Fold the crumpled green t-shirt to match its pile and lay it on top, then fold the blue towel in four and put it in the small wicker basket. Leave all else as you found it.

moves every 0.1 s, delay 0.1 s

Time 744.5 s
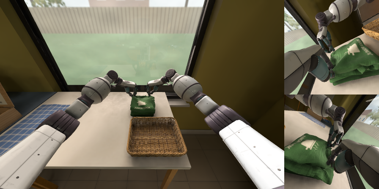C535 R518620424479598505405478522000t519564646i534558652m503563654e590580314 L482620423524597506406524477000t518459653i526439654m506440654e409585312 E500535

Rt499489504i499506503
Rt498489503i500505502
Ri501504501
hold
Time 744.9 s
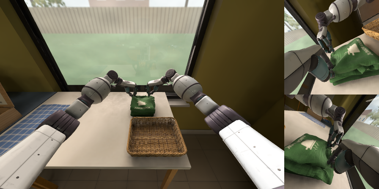C535 R518620424479598505405478522000t519561647i533561654m504564655e590580314 L482620422524597506406524477000t518459653i526439654m506440654e409585312 E500535

Rt497490502i502505501m500501500
Ri502506502
Rt497490503
hold
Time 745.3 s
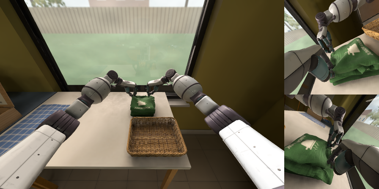C535 R518620424479598505405478522000t518555647i535566656m504565655e590580314 L482620422524597506406524477000t518459653i526439654m506440654e409585312 E500535

Ri499500500
Rt498486501i498501500
Rt499490501i498500500
Rt500492501i498500500
